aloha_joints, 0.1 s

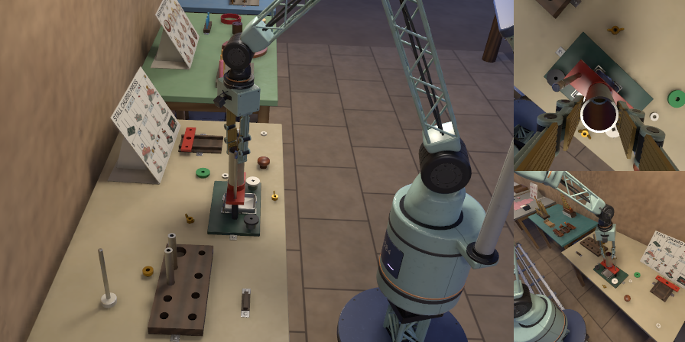R joints 25 21 116 0 43 -44, 602 -265 237, 1 -1 -100, 34 -94 1, 50. Torso joints 26. Base. Camera 932 1166 1185, -22 -79 -57, -97 24 4
[0.433, 0.361, 2.022, -0.003, 0.750, -0.774, 0.28, 0.026, 0.000, 0.000, 0.000]

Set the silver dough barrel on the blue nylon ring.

[0.439, 0.364, 2.021, 0.002, 0.756, -0.785, 0.23, 0.026, 0.000, 0.000, 0.000]
